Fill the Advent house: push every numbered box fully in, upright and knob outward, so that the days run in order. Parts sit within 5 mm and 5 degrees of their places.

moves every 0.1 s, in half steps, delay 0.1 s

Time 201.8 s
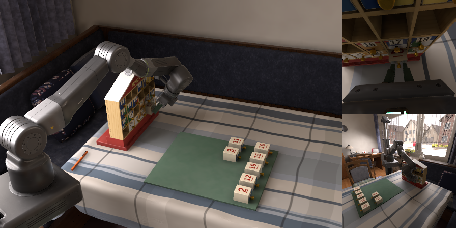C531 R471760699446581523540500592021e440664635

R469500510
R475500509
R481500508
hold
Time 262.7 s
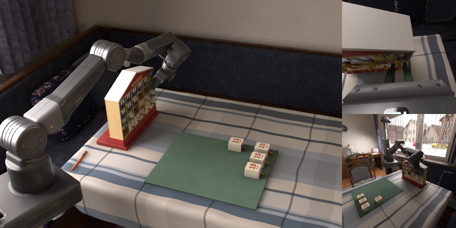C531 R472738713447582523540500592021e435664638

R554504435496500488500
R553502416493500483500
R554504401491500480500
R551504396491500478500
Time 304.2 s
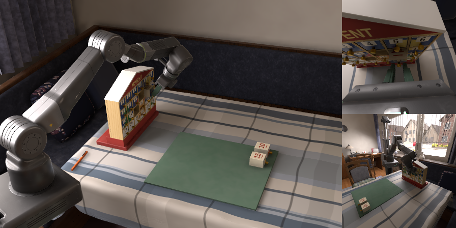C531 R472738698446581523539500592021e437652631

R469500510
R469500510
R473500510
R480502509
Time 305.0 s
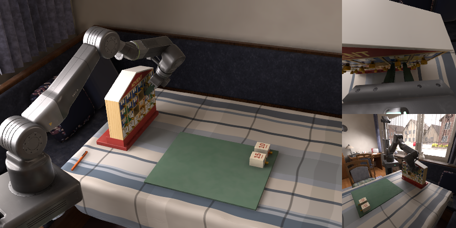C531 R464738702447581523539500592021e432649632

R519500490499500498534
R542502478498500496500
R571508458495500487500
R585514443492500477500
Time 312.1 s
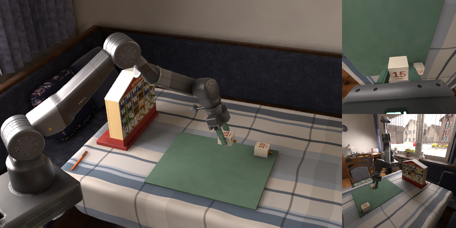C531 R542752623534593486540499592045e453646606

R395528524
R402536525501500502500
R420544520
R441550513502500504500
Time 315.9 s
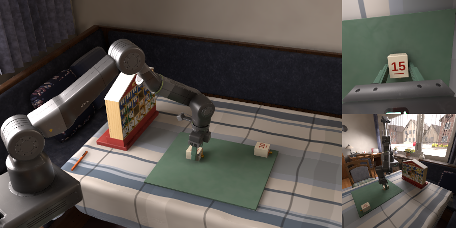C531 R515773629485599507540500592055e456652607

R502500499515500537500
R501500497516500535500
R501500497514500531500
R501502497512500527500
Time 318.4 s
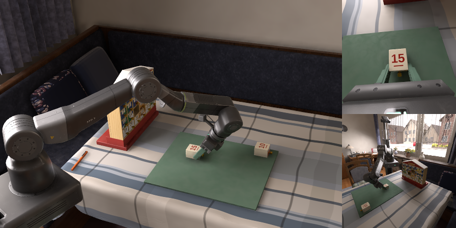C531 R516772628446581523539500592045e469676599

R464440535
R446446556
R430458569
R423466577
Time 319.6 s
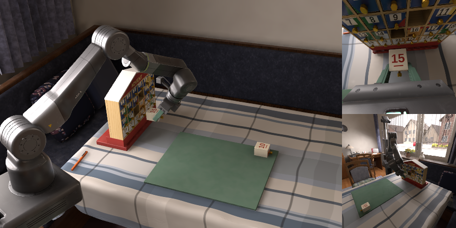C531 R473749668446581522539500592045e443644618

R462500518
R475500509
R485500506
R492500502
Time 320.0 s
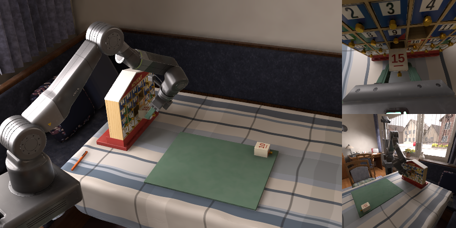C531 R466749672446581522539500592045e438641621

hold
hold
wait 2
R488500502502500499500
R476500506
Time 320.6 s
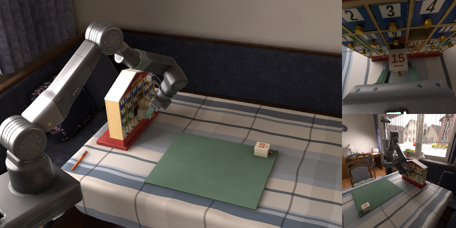C531 R465749673446581523539500592045e437640621

R474500507
R479502507
R487500505
hold
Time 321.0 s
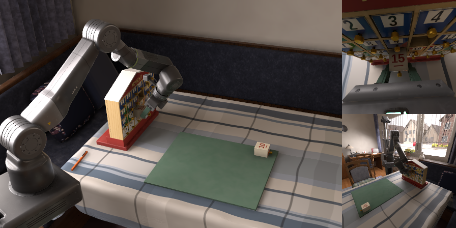C531 R461749674447581523539500592045e435638622

hold
R487500505
R473500510
R470500511
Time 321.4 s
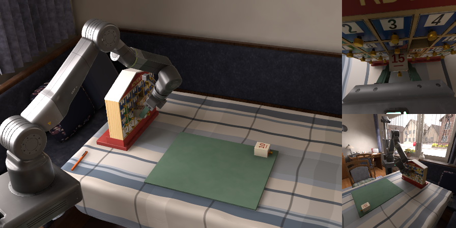C531 R460749675447581523539500592045e434638622

R473502510500500500510
R485502506500500500508
R492502502
hold
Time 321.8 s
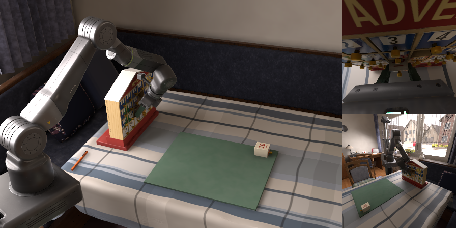C531 R455749677447582523539500592045e432637623

hold
R499500498
R503500496
R514502493
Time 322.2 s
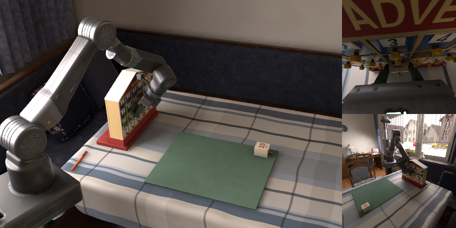C531 R455749677447582523539500592053e431637624

R527502486
R528502485
R523502488
R512502493500502500500
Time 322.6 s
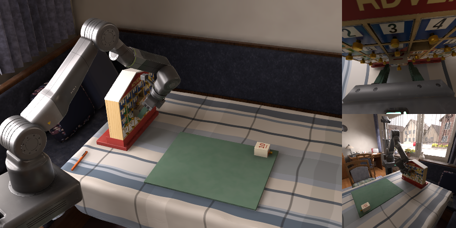C531 R459749675447582523539500592053e434638622

hold
hold
R497500499500500500496
hold
hold
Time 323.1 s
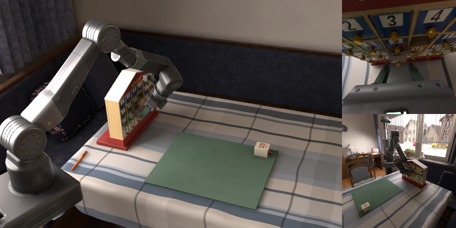C531 R461749674447581523540500592053e435638622

hold
R499500498500500500496
hold
R500500500502500499496
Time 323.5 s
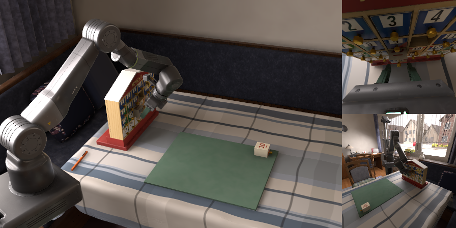C531 R461749674447581523540500592045e435638622

hold
R499500498500500500496
hold
R499502498500500500496
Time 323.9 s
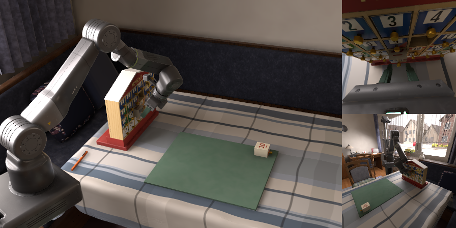C531 R461749674447581524540500592037e435638622

hold
R497502499500500500496
hold
R497500499500500500496
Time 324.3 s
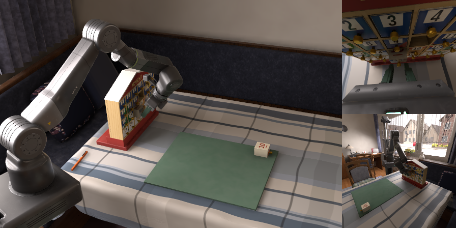C531 R461749674447581524540500592029e435638622

hold
R499500498500500500496
hold
R497502499
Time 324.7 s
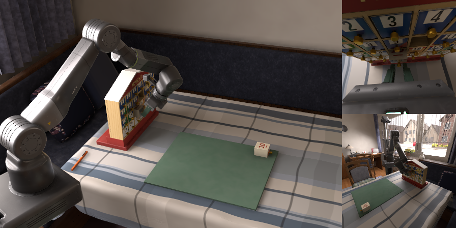C531 R461749674447581523540500592021e435638622

R487502505
R476500510
R470500511
R470502511
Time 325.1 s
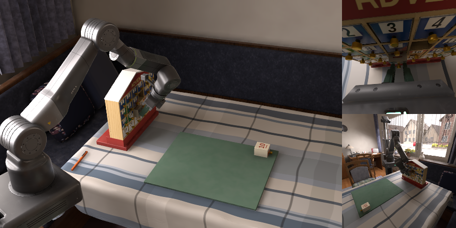C531 R458749675447581523540500592021e434638622

R473502510
R479502507
hold
hold
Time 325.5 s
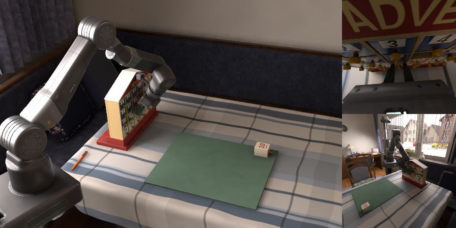C531 R454749677447581523540500592021e431636624

hold
R518500491499500498534
R543500479498500496500
R573502468495500487500
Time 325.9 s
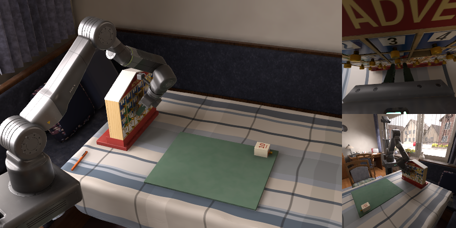C531 R455749677447582523540500592021e431637623

R595504461491500478500
R607502459488500473500
R612500459488500468500
R612498459487498466500
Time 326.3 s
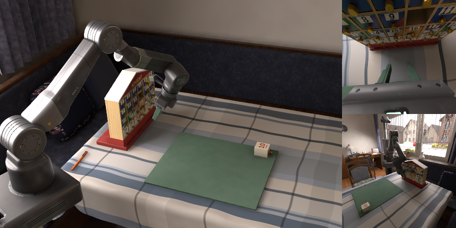C531 R474749669459590518540500592042e437639620

R612498459486498465500
R610500460485500463500
R608498461485500463500
R605496463485500463500
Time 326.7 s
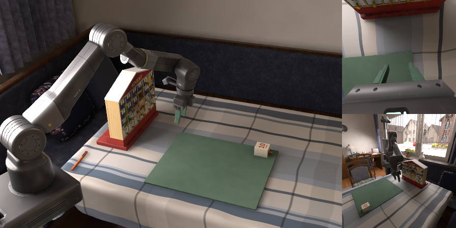C531 R502749659486599506539500592055e441641618

R605496463485500463500
R605496463485500463500
R603496464485500463500
R603496464485500463500
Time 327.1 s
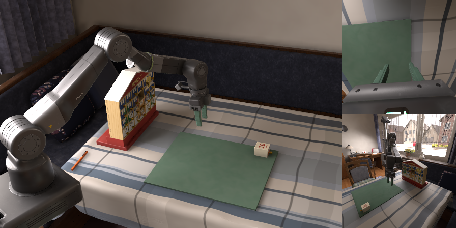C531 R525748651513599495539500592055e445645617

R603498464485500463500
R605498463485498463500
R607500463485498463500
R609504462485500463500
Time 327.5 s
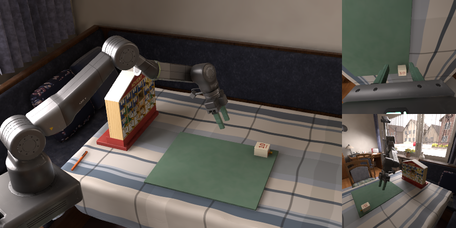C531 R548747643538591484538500592055e450653616

R609508462485500463500
R607514463486500465500
R599522465488500468500
R580534471489498472500
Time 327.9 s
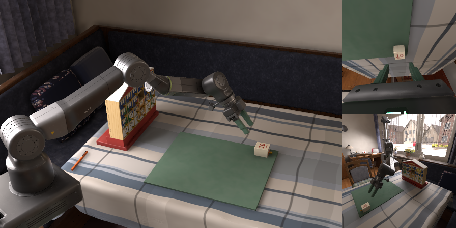C531 R572749635559576475539500592055e459669615

R559542478492498477500
R533540489493498483500
R513534495496500488500
R503524501
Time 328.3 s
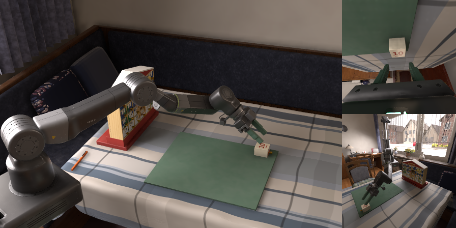C531 R583758631570566471538500592055e464687613

R500516500
hold
hold
hold
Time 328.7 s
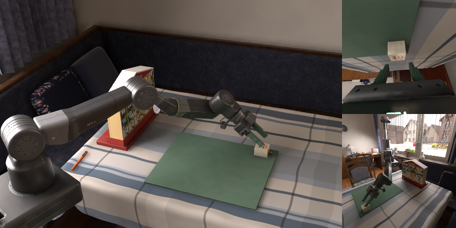C531 R584760631571565471538500592055e464691613

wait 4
R496500500
hold
hold
hold
R500516496499502498500
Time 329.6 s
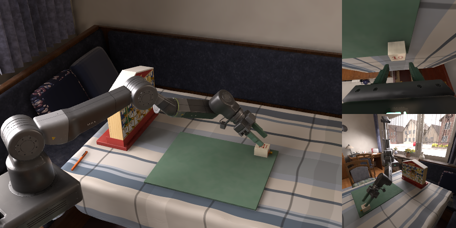C531 R583760631571565471538500592055e464691613

R501532493
R502546495
R499546498
R497540499
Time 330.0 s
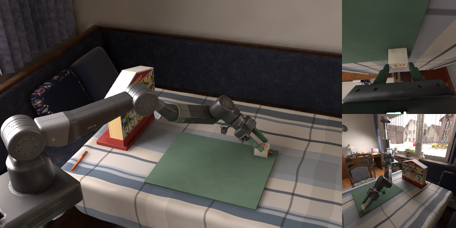C531 R584768630571564470539500592055e465698613

R497526499
R497514499
hold
hold
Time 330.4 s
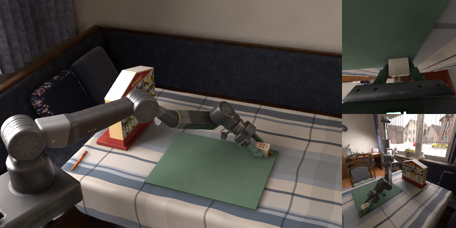C531 R584773630571564470539500592055e465704613

R496500500500500500496
hold
hold
R497500499500500500496
hold
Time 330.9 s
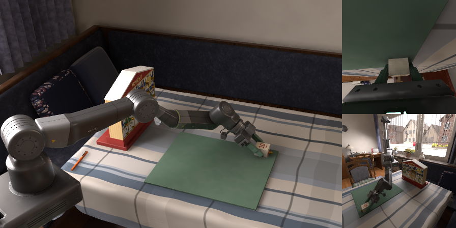C531 R584773630571564470539500592051e465704613

R497500499500500500496
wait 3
R497500499500500500496
hold
hold
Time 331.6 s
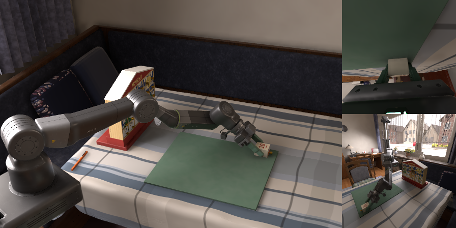C531 R584773630571564470539500592045e465704613

R496478500500502500500
R490456498500506500500
R469440494500510500500
R443440487500514500500
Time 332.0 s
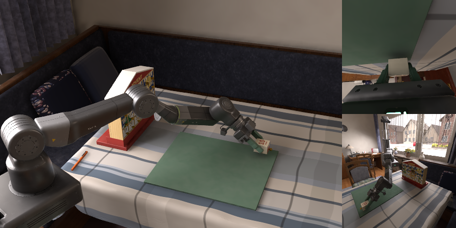C531 R583767630570564468542500591045e464700613

R416444483500518500500
R398456479500522500500
R389468479500526500500
R386478477498526501500
